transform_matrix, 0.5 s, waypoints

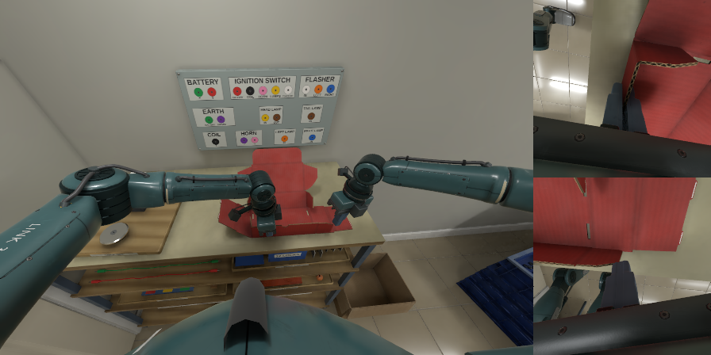R 435 -253 69, -1 13 -99, 27 -96 -13, 0. L 436 -38 34, 1 -11 -99, 100 0 1, 3. Base. Camera 112 -6 553, 75 -6 -66, -7 -100 0
right matrix: 0.964 0.267 -0.007 0.435 0.266 -0.955 0.131 -0.253 0.028 -0.128 -0.991 0.069; gripper: 0.000
left matrix: 0.001 1.000 0.013 0.436 0.994 0.001 -0.114 -0.038 -0.114 0.013 -0.993 0.034; gripper: 0.003
base: 0.000 0.000 0.000

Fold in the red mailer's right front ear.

right matrix: 0.847 0.532 -0.004 0.431 0.532 -0.847 -0.003 -0.229 -0.005 0.000 -1.000 0.047
left matrix: 0.002 1.000 0.007 0.436 0.994 -0.001 -0.114 -0.038 -0.114 0.007 -0.993 0.031; gripper: 0.000
